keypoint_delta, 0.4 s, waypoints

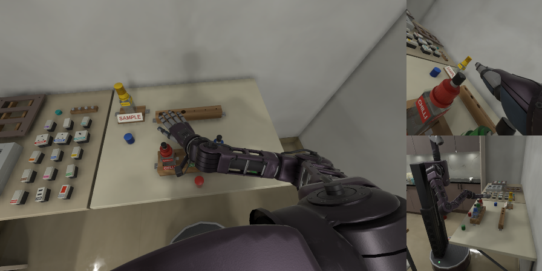R -99 518 321, -28 88 38, -53 -47 71, 25, tips 46 87 63, 23 122 80, 4 127 88, -15 122 82, -34 103 71. Base. Head -19 58. Camera 657, 0 84 54, 100 0 0

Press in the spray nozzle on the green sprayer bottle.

R517516504502497506512502503t500500500i500500501m500502497r500500500l500500500 B500500500 E501500
